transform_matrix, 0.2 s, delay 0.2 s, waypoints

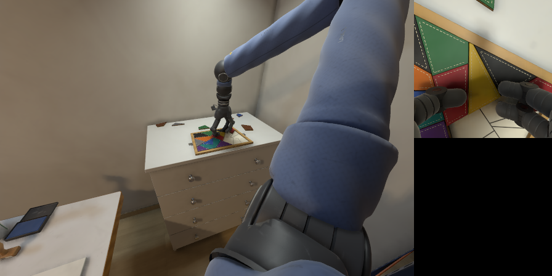R 495 -697 17, 1 -3 -100, -17 -99 3, 40, tips 0 -33 158, 15 30 161, -15 29 160. Base. Head -51 32. Camera 109 -78 433, 54 -66 -53, -78 -63 0
matrix: 0.986 -0.167 0.009 0.495 -0.167 -0.985 -0.034 -0.697 0.014 0.032 -0.999 0.017; gripper: 0.040; thumb: 0.000 -0.033 0.158; index: 0.015 0.030 0.161; middle: -0.015 0.029 0.160
base: 0.000 0.000 0.000
head: -0.891 0.550

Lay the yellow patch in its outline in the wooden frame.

matrix: 0.970 -0.244 0.002 0.502 -0.244 -0.969 -0.030 -0.695 0.010 0.028 -1.000 0.033; gripper: 0.041; thumb: 0.000 -0.032 0.159; index: 0.015 0.031 0.160
base: 0.000 0.000 0.001
